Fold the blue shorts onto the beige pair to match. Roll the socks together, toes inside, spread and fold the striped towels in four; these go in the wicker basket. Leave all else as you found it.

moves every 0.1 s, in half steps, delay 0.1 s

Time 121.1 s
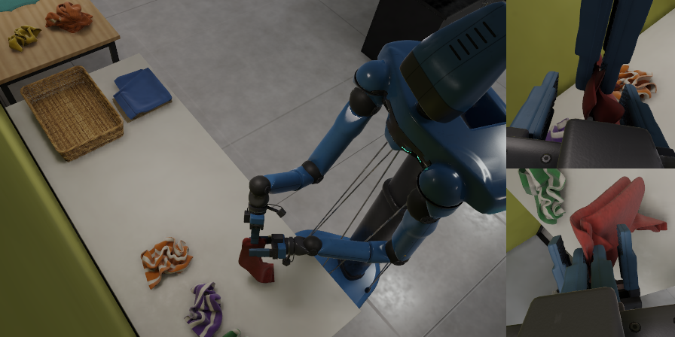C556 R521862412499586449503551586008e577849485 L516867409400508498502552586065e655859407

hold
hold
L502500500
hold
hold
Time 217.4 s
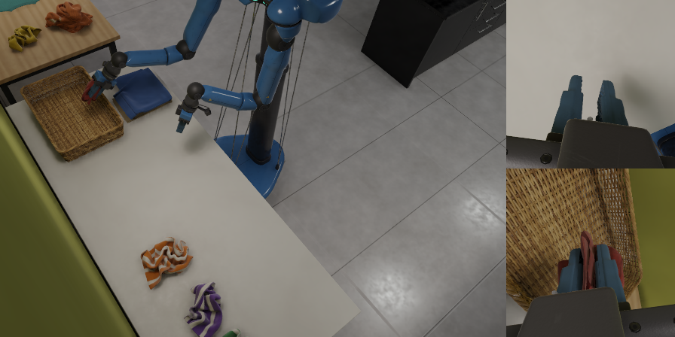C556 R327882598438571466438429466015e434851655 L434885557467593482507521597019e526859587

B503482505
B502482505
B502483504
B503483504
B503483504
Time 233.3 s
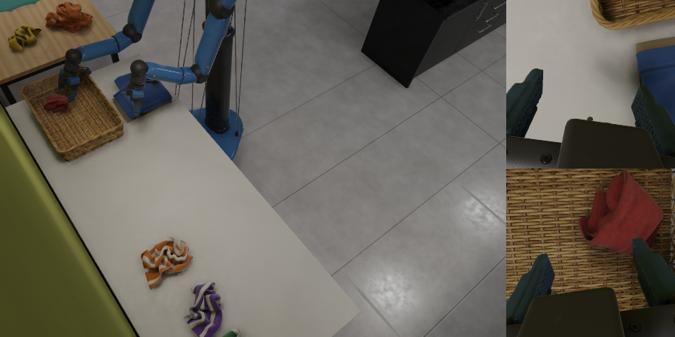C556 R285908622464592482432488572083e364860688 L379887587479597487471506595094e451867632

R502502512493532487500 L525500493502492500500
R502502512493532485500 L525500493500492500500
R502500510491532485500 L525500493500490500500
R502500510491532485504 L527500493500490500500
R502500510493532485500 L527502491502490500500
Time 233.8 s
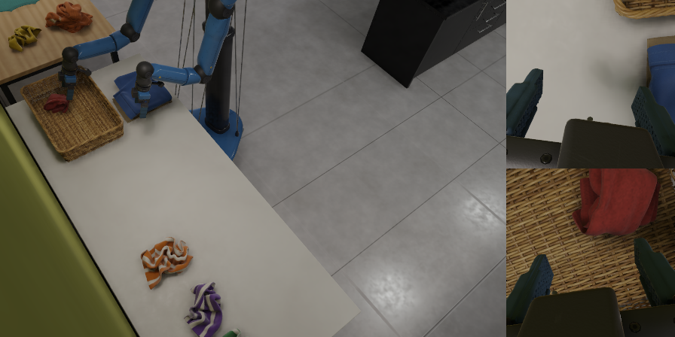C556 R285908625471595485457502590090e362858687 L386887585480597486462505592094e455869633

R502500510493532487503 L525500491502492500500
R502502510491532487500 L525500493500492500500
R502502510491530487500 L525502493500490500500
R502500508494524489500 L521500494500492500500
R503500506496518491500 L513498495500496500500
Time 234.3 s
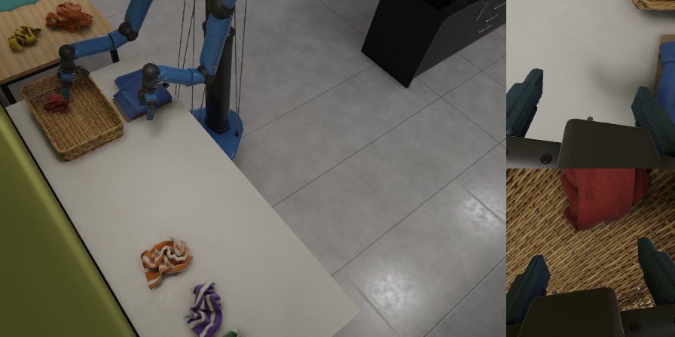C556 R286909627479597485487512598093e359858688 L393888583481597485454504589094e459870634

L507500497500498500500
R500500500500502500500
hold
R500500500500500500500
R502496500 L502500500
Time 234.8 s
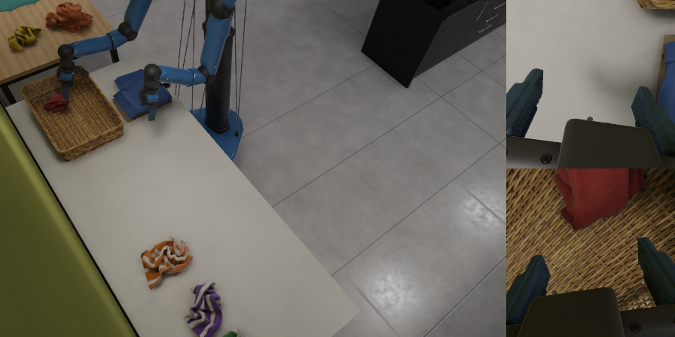C556 R286909628481597485493514599093e359857688 L395888582481597485453504588094e460870634

R509484496500494502500 L515502493500496502500
R520470490502486502500 L533502483502492502500
R537454481505478503500 L550504472502490502500
R548448472505474503500 L559504466502488502500
R557466458505472503500 L550504472502490502500
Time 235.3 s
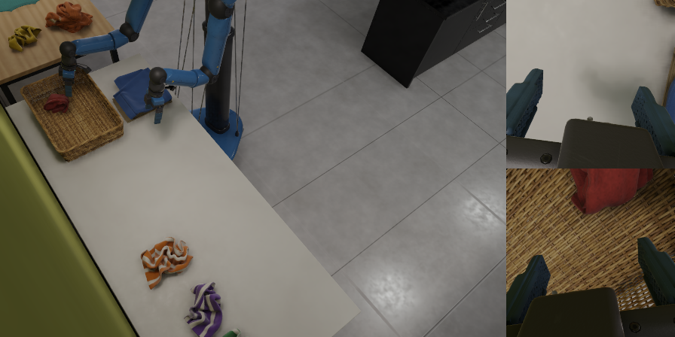C556 R292901624481597485481512597093e361858687 L403889578481597485447503585094e463870635

R562486443505472503500 L533504479
R565498436504472501500 L523502483500496500500
R563502435504472501500 L520502486500496500500
R565504434504474501500 L520500486500496500500
R567504434502474502500 L522500486500496500500
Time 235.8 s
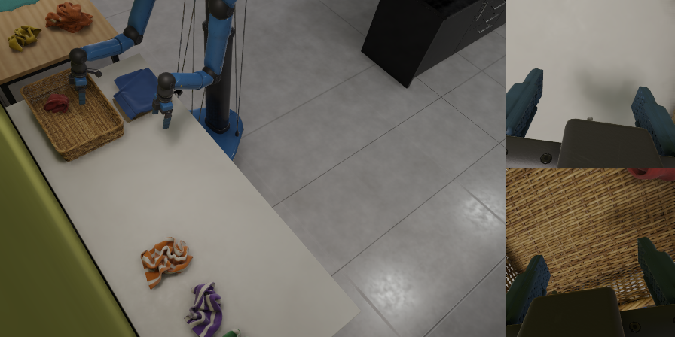C556 R309898608483597484455506589093e366857681 L411889572481597485443501582094e467871635

R567502434502472502500 L522502486
R567502434504472501500 L522502488500496500500
R567502436504474501500 L522502488
R565502436502474502500 L520500486500496500500
R565502434502472502500 L520500486
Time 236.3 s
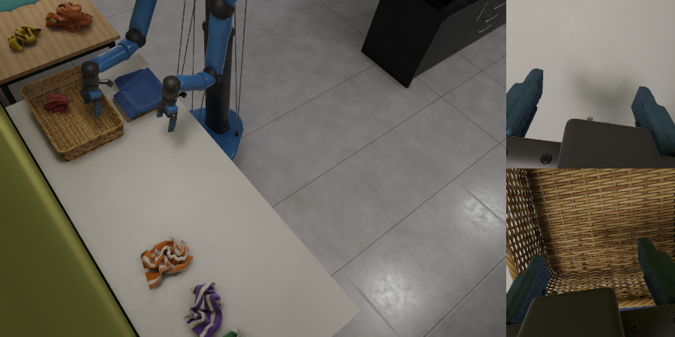C556 R328899590485598484434502575093e371854671 L417890568481597485441501580094e468871635

R563502437502474502500 L520502486500498500500
R553502449502480502500 L518502488502498500500
R538500464500484502500 L513500493
R519500482 L506498497500498500500
R505498495
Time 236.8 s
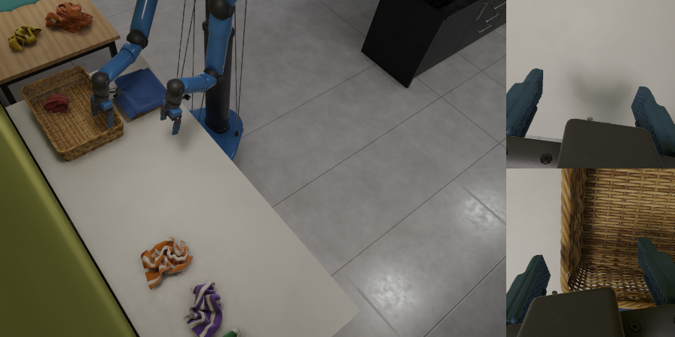C556 R341900576486598483420499560093e376848661 L421890565481597486439500579094e469871634

hold
hold
L500500500
R500500500
B500501500
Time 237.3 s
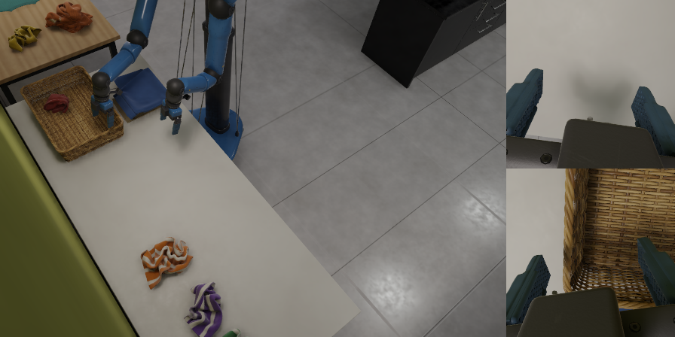C556 R342900576487598483420500560093e376847661 L421890565481597485438500579094e469871634

B501506500
B502512500
B503518500
B505524500
B506531500
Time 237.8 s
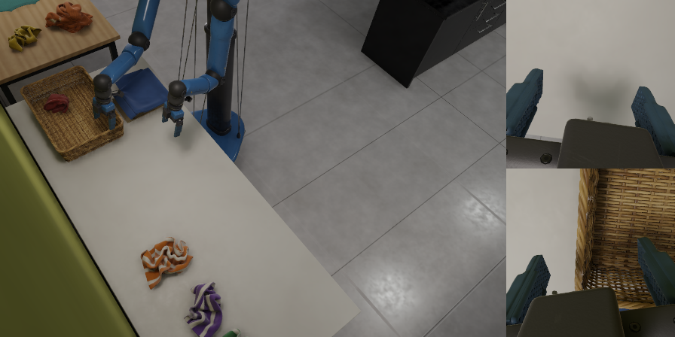C556 R345900571487598483420500560093e379847657 L425890561481597485438500579094e472871630

B506536500
B507540499
B508545499
B509550500
B510554500
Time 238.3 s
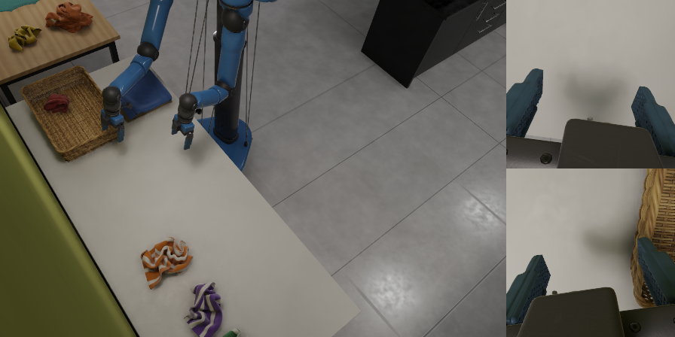C556 R359900553487598483420500560093e392847641 L438890543481597485439500579094e484871613

B511557500
B511560500
B511563499
B512565499
B512566500
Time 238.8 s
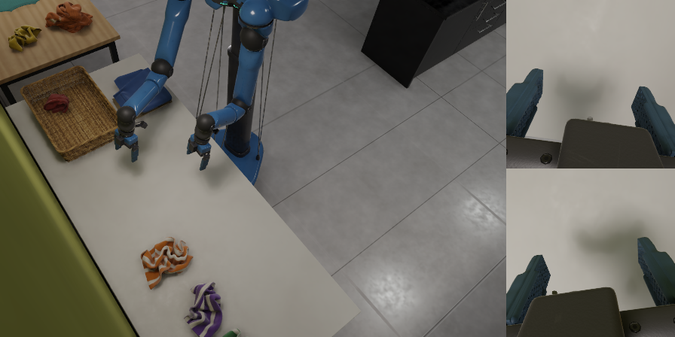C556 R379900526487598483420500561093e412847614 L459890515481597485439500579094e504871587

B512566500
B512567499
B512567499
B512566500
B511564500
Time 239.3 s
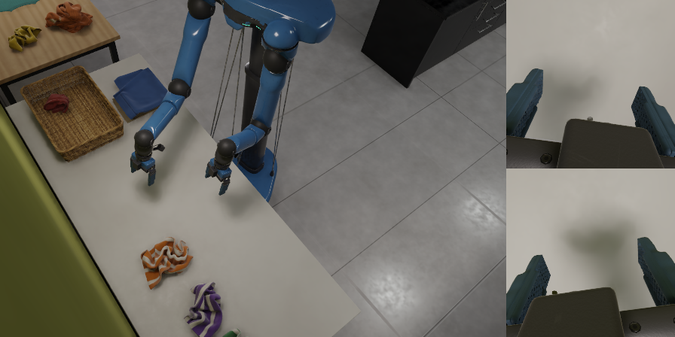C556 R402900496487598483421500561093e435847584 L482890485481597485439500579094e527871557

B511562500
B511559499
B510556499
B509553500
B509548500
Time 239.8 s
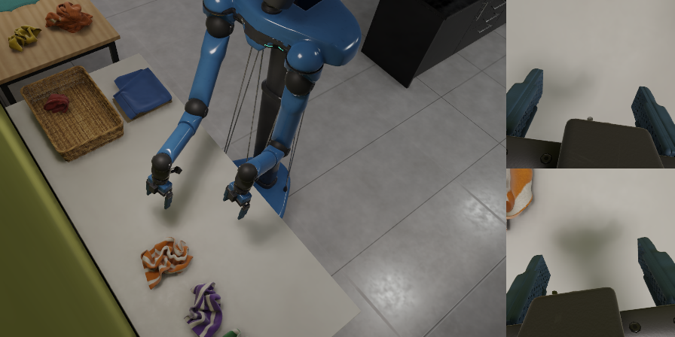C556 R422900469486598483421500561093e455847557 L502890458481597486439500579094e548871530

B508544500
B507539500
B506533500
B505527500
B504522500
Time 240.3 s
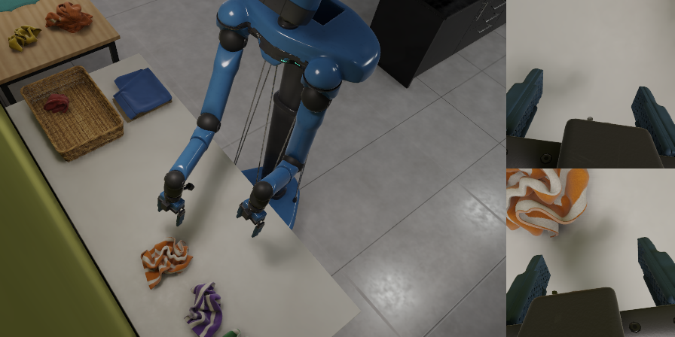C556 R436900451486598483421499561093e470847538 L516890440481597486439500579094e562871511

B503516499
B502510500
hold
hold
hold
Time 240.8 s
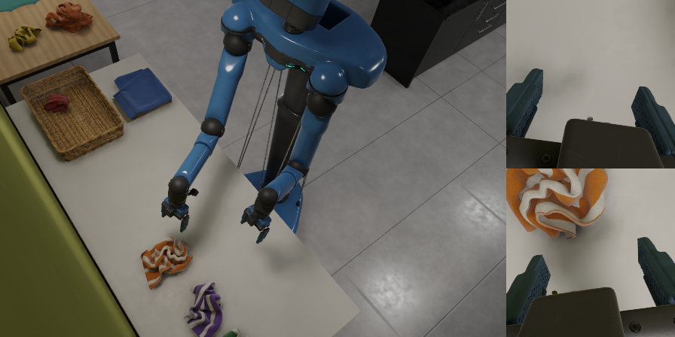C556 R440900446486598483421499561093e474847532 L519890435481597486439500579094e567871504

hold
hold
hold
R498502500500494502500 L491504498498508500500
R493504505500488502495 L479508496498516498494
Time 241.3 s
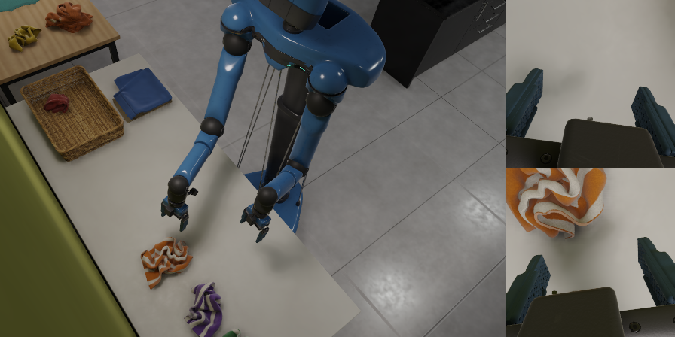C556 R439900447486598483420499560093e474847532 L519890436481597485440500580094e567871504

R488508511498482502500 L466512494495524497500
R486510511499476504490 L456514492493530497489
R485510509499474504500 L453516491493534497500
R485510509499474504493 L455518490493534497485
R485510509499474506500 L455518488493534497500
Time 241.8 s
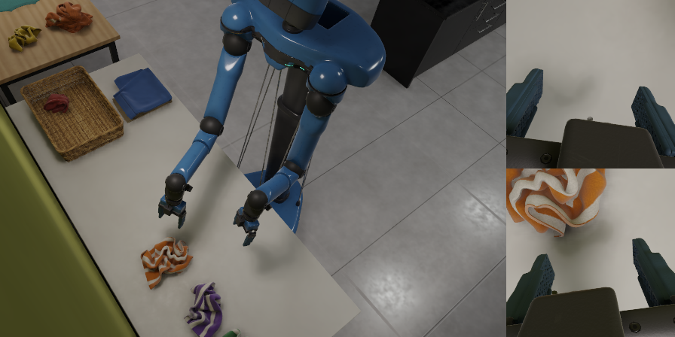C556 R436903449487597479410497543080e473850535 L508894434480597486463506593094e563870501

R485510509497474507495 L455518490493532497481
R486510511497474505500 L453516491493532497500
R488512513499474504496 L453516491493534497487
R486510511499474504500 L453516491493534497500
R485510509499474504496 L456518492493534497496
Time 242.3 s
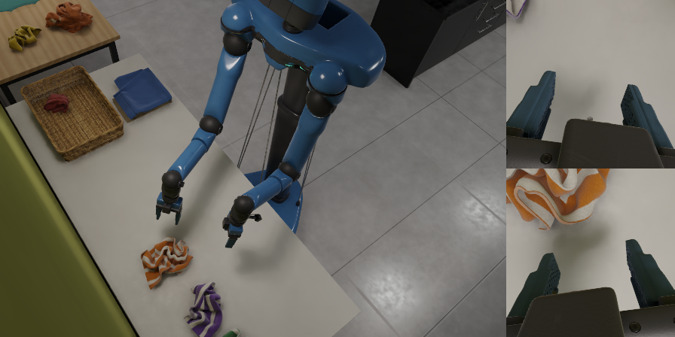C556 R432906452488596475402493519071e472853539 L495900431479597487495512599070e557868497

R487510509499474506500 L455516490493534497500
R486510511499474506496 L455516490493532497496
R486510511499474504500 L455516490493532497500
R488510511499474504495 L455516490493534497496
R486512511499474504500 L453518491493534497500
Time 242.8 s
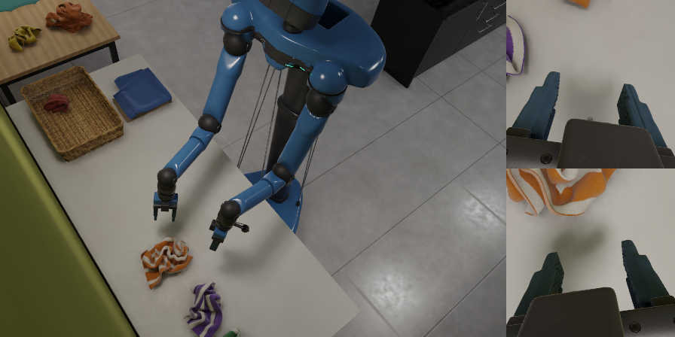C556 R428909455491595471401488493058e471854542 L482905428478597488527518595058e550865492

R486512511499476504496 L453518491493534497495
R488510511499476504500 L455516490493532497500
R488510511499474506496 L455516490493532497496
R486510511499474506500 L456516492493534497500
R488510511499474504500 L458516492494532499500
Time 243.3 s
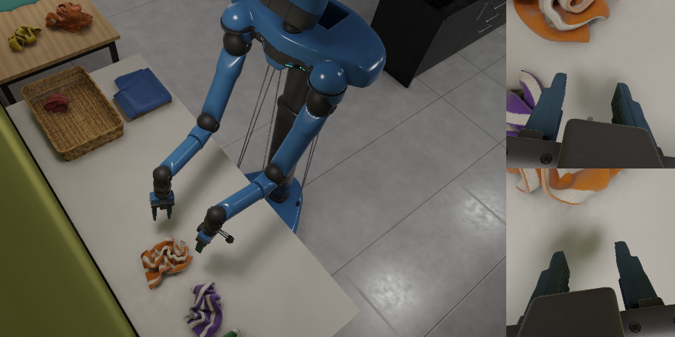C556 R424912458493595468406483469050e469855545 L469910425477597490557522579049e542860487

R489508508499480504500 L464512493496526499500
R493506505498486502500 L475508495498518498500
R496502503 L487504498498510500500
R500500502500498500497 L498500500498504500497
L502498500500500500497
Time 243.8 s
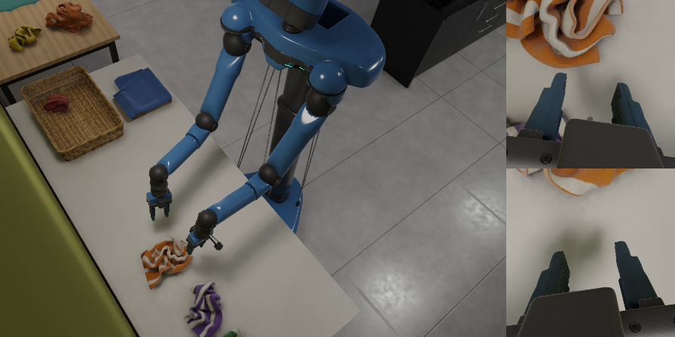C556 R422914459496594466412481457050e467856546 L462913424477597491571523567049e536856483

R500498500 L502498500500498500497
hold
hold
hold
hold
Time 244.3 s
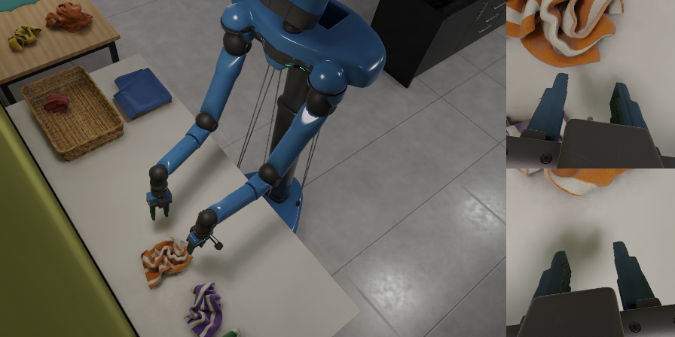C556 R422914459496594466412481456047e467855546 L462913424477597491570523567046e536856483

R509500496498502502500 L513490495500498500500
R519500492497504507494 L528480488500494500505
R528502488498504509500 L545470481500490498500
R535502483496506511496 L557462477498488498508
R537502481494508513500 L560460474498486498500
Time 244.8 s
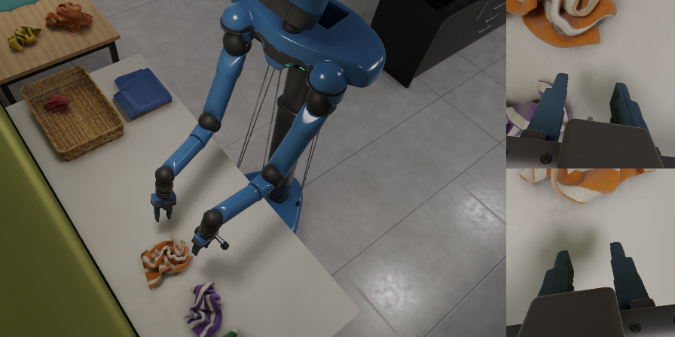C556 R426914457490593465412476459037e470857547 L470907421478597489566523571046e539857483

R537504481494508513496 L560460474500486498511
R538506476494508511500 L561460476500484498500
R541512472494510511496 L561462478500482500504
R543520467492512512500 L561464480502480502500
R545524461490512512495 L562466484503478504503
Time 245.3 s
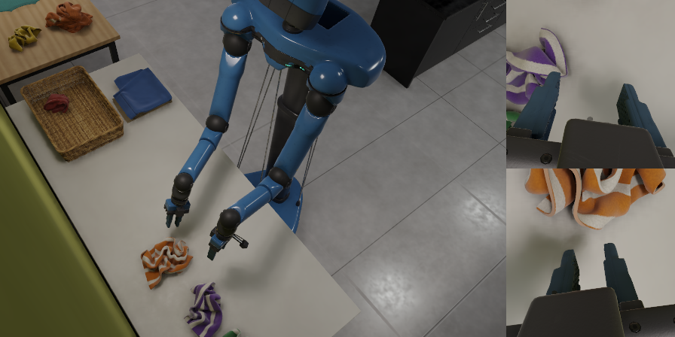C556 R437917450476589461412463469029e479859548 L486896414480597485555524580061e546860483

R546526454490512512500 L562468486503478506500
R546526454490512510500 L560468486503478506500
R537522462491512508500 L549474490503482504500
R526516475495508507500 L535482493503486504500
R514506487 L518490497
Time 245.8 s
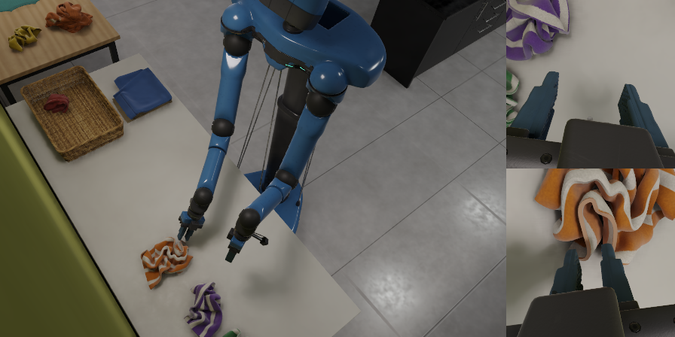C556 R449924439463583458414453482024e485856540 L502888410478596483537524590064e553862483

R504502497
hold
hold
hold
hold
R496508501
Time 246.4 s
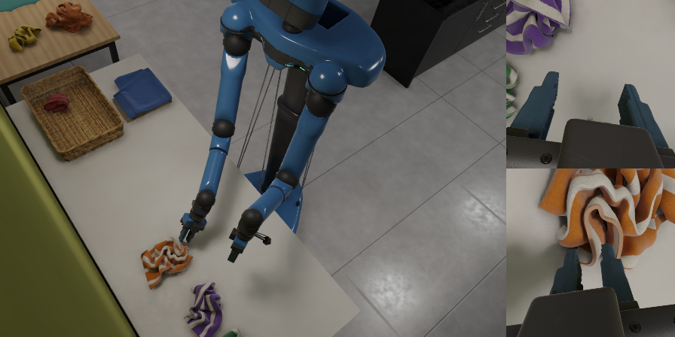C556 R450924438462582458414452483024e486855538 L503888410478596483535524591064e554863483

R492516500 L500500500
R490518500
R490518500
R489518494
R488520490
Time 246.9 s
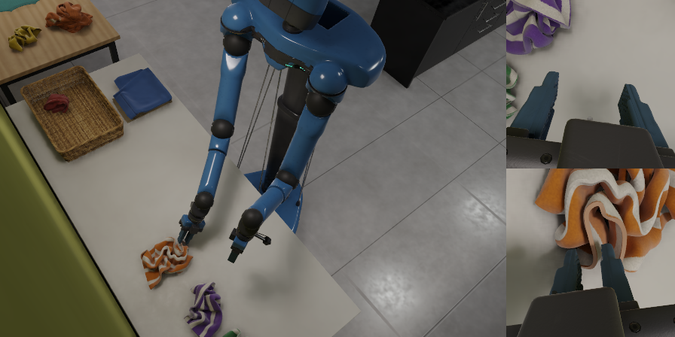C556 R448928438462582458414452483024e485853536 L503888410478596483535524591064e554863483

R490522490500502500500
R492518489
R495510493500500500497
hold
hold
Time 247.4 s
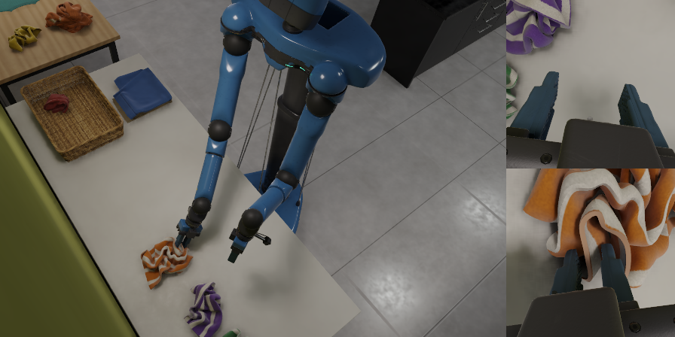C556 R445933435462582458414452483024e482845528 L503888410478596483535524591064e554863483

R501500504500500500490
R500500502500500500490
R502500500500500500493
R502498498500500500494
R500500500
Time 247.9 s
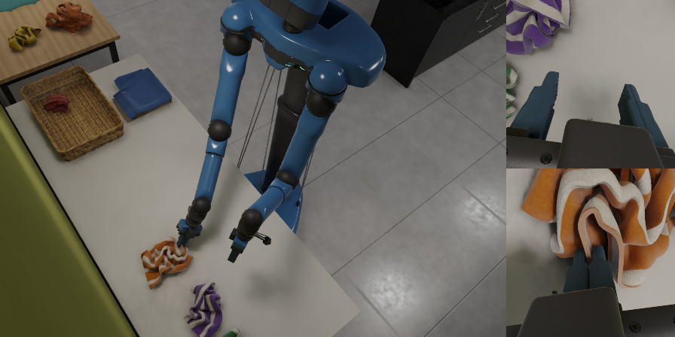C556 R445933435462582458414452484005e482846528 L503888410478596483535524591064e554863483

hold
hold
hold
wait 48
R496480503500496502500
R495454505503492506500
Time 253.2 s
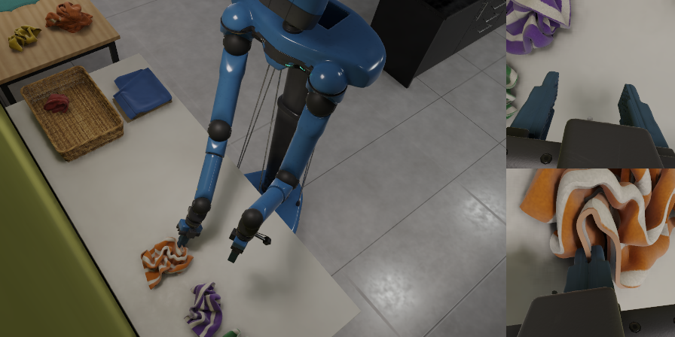C556 R445933435462582458414452483004e482845528 L503888410478596484535524591064e554863483

R496428509506486509500
R496408511509482513500
R494402513509482515500
R494400511509482515500
R495402515507484513500
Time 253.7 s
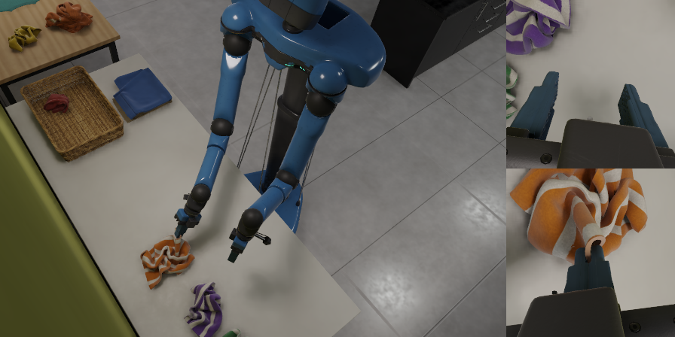C556 R444910438460581458423445468004e484856540 L503888410478596484535524591064e554863483

R496402521505488513500
R499404527503492514500
R502406532498494513500
R503406538496496513500
R504406540496496513500
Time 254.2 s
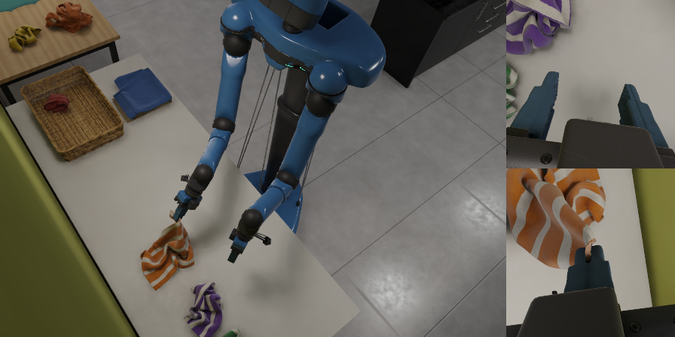C556 R444884445455577455433437460004e486860546 L503888410478596484535523591064e554863483

R504406540496498513500
R504406540496498513500
R504408540496498513500
R504406540496498513500
R506406540495500515500
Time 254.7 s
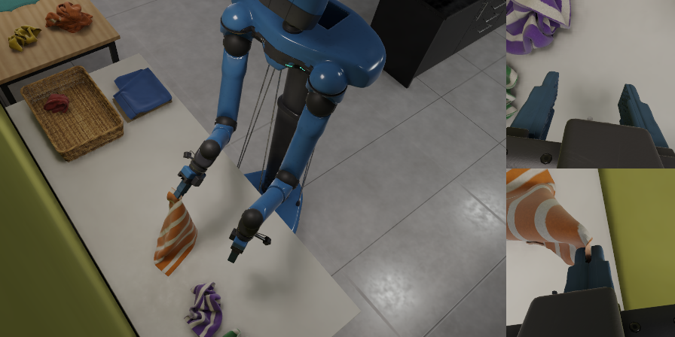C556 R445858457447569451443428460004e488863551 L503888410478596484535523591064e554863483

R510404539493502516500
R512404538493502518500
R514404538491502518500
R514404538492504520500
R513408536492504520500
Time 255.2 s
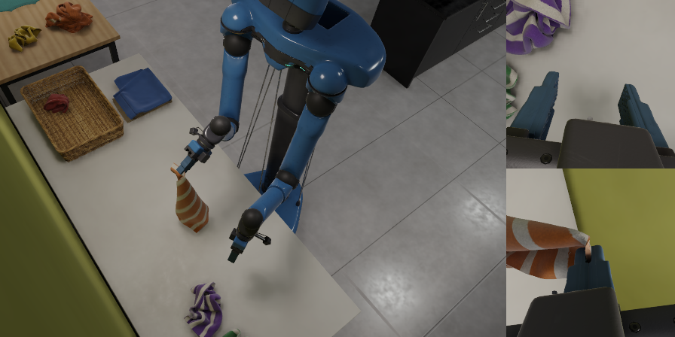C556 R448832468437557447454418466004e490862549 L503888410478596484535523591064e554863483

R512424530493504516500
R508446521494504511500
R504470511
R501490504
hold
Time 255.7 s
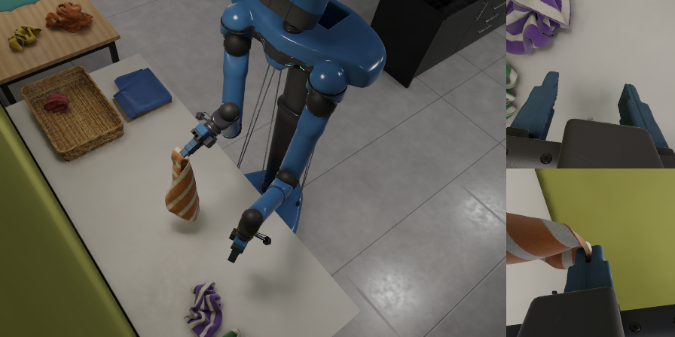C556 R451818474430547446463412471004e493860544 L503888410478596484535524591064e554863483

hold
hold
hold
hold
hold
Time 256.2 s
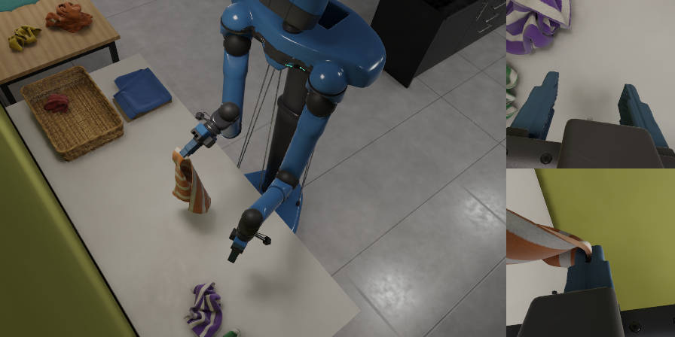C556 R451818474430547446463412471004e493860544 L503888410478596483535524591064e554863483

hold
hold
hold
hold
hold
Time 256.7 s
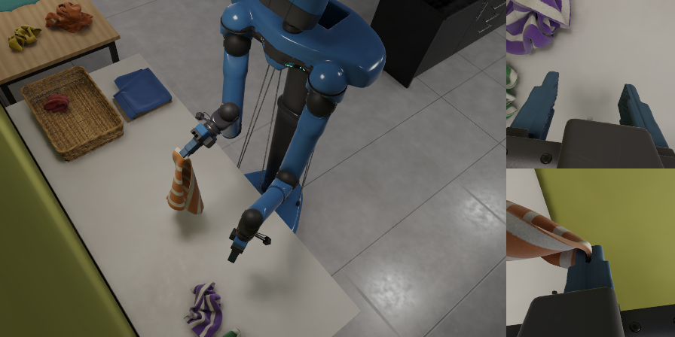C556 R450818474430547446463412471004e493860544 L503888410478596484535523591064e554863483

hold
hold
hold
hold
hold
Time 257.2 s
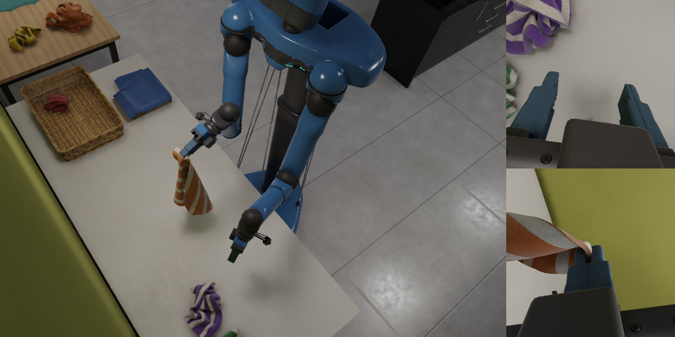C556 R451818474430547446463412471004e493860544 L503888410478596484535524591064e554863483

hold
hold
hold
hold
hold
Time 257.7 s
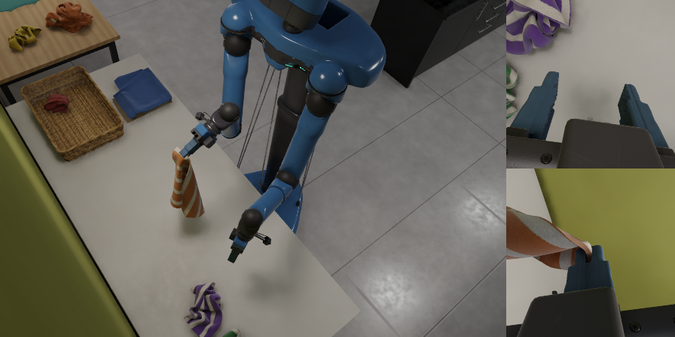C556 R451818474430547446463412471004e493860544 L503888410478596484535524591064e554863483

hold
hold
hold
hold
hold
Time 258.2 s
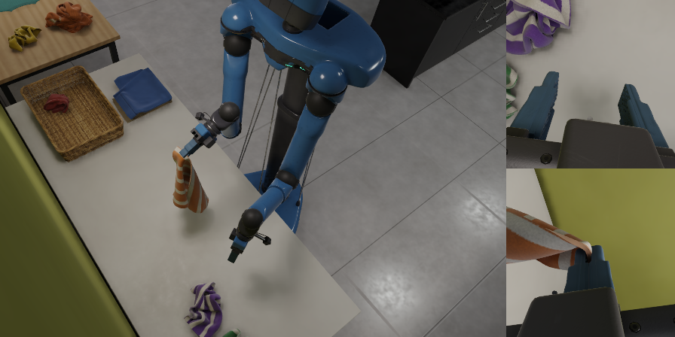C556 R451818474430547446463412471004e493860544 L503888410478596484535524591064e554863483

hold
hold
hold
hold
hold
